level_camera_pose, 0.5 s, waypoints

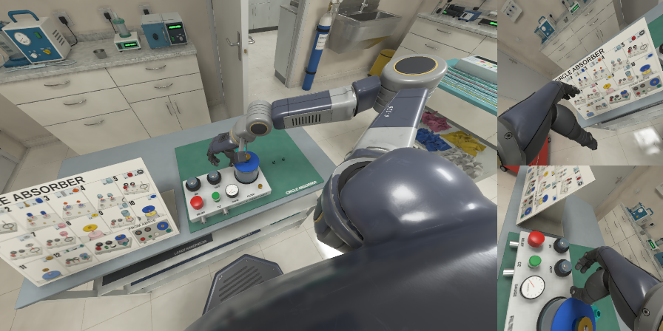R -88 471 355, -1 100 4, -98 -1 20, 35, tips 15 22 124, 24 72 125, 7 72 125, -10 40 66, -21 39 59. L -464 319 -12, 0 100 0, 50 0 -86, 96, tips 15 12 123, 21 -106 124, 4 -106 125, -13 -107 122, -28 -104 102. Base. Head -30 54. Camera 628, 0 81 59, 100 0 0
R478618339499600504402499520035t500500500i500500500m500500500r500500500l500500500 L384580247500600500550500414096t500500500i500500500m500500500r500500500l500500500 B500500500 E500500

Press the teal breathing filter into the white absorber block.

R488622369499600509400500490035
